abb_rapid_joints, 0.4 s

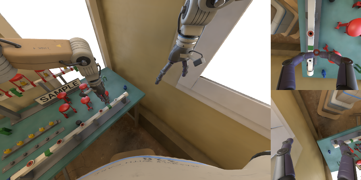R joints 141 22 -126 102 -67 42 62, 385 -223 312, 0 0 -100, -22 98 0, 126, tips 0 -74 146, 0 74 147. L joints 104 7 -113 79 -72 18 25, 434 132 136, -1 0 -100, 73 68 -1, 12, tips 0 17 130, 0 -12 131. Torso joints 540. Base. Camera 97 -12 587, 65 -10 -75, -15 -99 0
T_ROB_R: MoveAbsJ [141.2,21.7,-125.6,102.1,-67.0,41.9,61.7], vmax, fine, tool0;
T_ROB_R: g_MoveTo 126.1;
T_ROB_R: Set_thumb [0.0,-74.4,146.1];
T_ROB_R: Set_index [0.0,73.7,146.7];
T_ROB_L: MoveAbsJ [104.4,7.1,-113.1,78.8,-71.5,17.6,25.0], vmax, fine, tool0;
T_ROB_L: g_MoveTo 12.4;
T_ROB_L: Set_thumb [0.0,16.6,130.2];
T_ROB_L: Set_index [0.0,-12.4,130.9];
Set_torso [540.2];
Set_base [0.0,0.0,0.0];

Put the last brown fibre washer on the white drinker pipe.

T_ROB_R: Set_index [0.0,73.6,146.8];
T_ROB_L: MoveAbsJ [101.6,-10.1,-118.6,55.3,-70.1,25.7,15.0], vmax, fine, tool0;
T_ROB_L: g_MoveTo 0.0;
T_ROB_L: Set_thumb [0.0,11.3,127.4];
T_ROB_L: Set_index [0.0,-3.6,126.4];
